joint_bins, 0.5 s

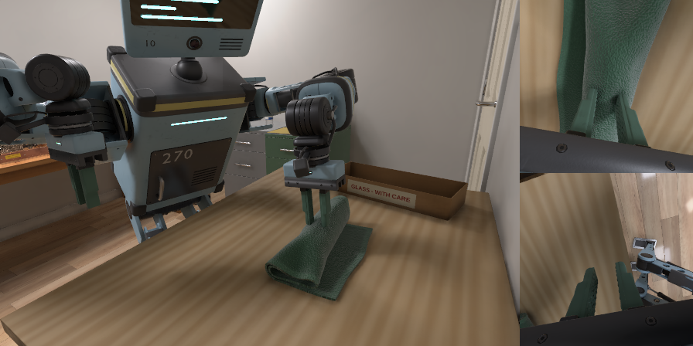R joints 152 78 -99 138 -71 99 -46, 340 -324 161, 0 0 -100, -96 -27 0, 24. L joints 133 15 -102 84 95 -82 -5, 565 43 76, 9 4 -100, -96 -27 -10, 24. Torso joints 314. Base. Camera 929 -388 355, -75 59 -30, 63 78 -4

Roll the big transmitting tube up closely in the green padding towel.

129 128 129 128 129 129 128 56 131 122 128 97 130 125 103 50 127 128 128 128
